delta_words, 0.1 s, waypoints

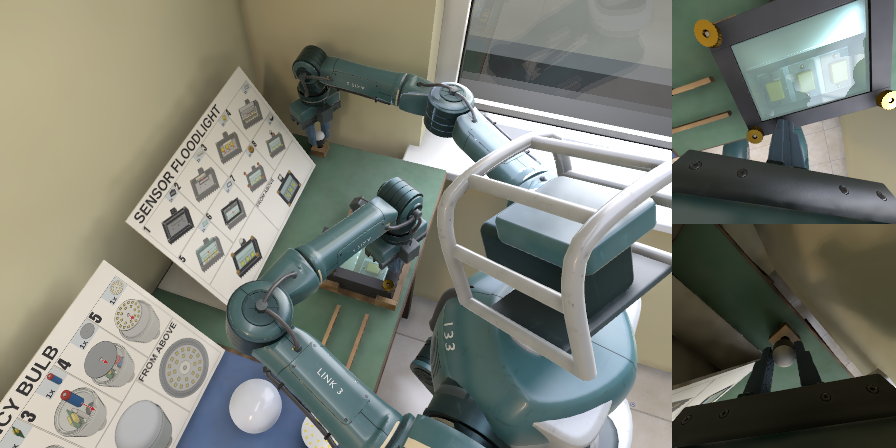R -89 884 876, 0 100 0, 77 0 64, 28. L 68 872 505, 0 100 0, 78 0 63, 0. Base. Camera 1721, -4 82 57, 100 5 0

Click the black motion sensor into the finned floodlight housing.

R right 3 up 23 near 30 tipaway 0 close 9 L right 0 open 1 B500500500
